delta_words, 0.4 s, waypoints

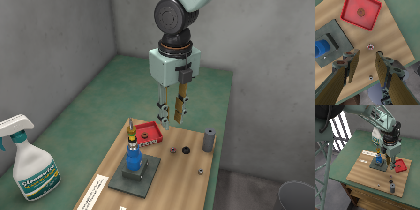R 45 545 618, 0 100 -1, 84 1 54, 41. Camera 727, 0 62 78, 100 0 0

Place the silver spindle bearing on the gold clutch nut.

R right 8 down 81 away 5 tipaway 1 ccw 32
